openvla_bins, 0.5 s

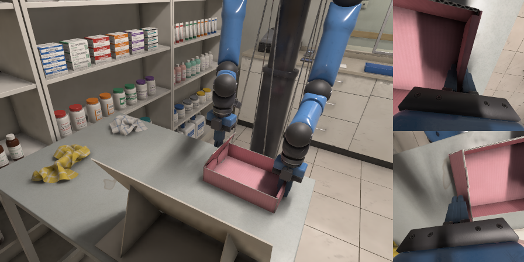R 82 45 937, -5 86 51, 84 31 -45, 2. L 297 204 870, -4 87 50, 84 29 -45, 13. Base. Camera 1439, 4 -87 -50

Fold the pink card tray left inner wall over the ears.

138 139 126 128 128 128 17 128 128 128 128 128 128 0 128 128 128
